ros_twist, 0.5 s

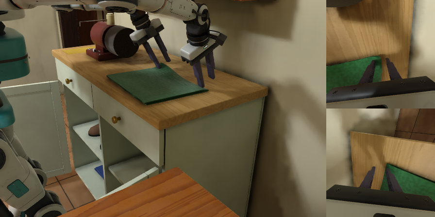R 646 -343 896, 42 18 -89, -91 0 -43, 41. L 646 -80 896, 42 -19 -89, 91 0 42, 40. Camera -40 -1062 1226, 52 75 -41, 82 -57 1

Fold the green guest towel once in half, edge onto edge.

right_twist: {linear: {x: -0.048, y: 0.000, z: 0.076}, angular: {x: 0.01, y: 0.09, z: 0.00}}
right_gripper: {position: 0.056}
left_twist: {linear: {x: 0.003, y: 0.003, z: 0.049}, angular: {x: 0.00, y: -0.07, z: 0.00}}
left_gripper: {position: 0.029}
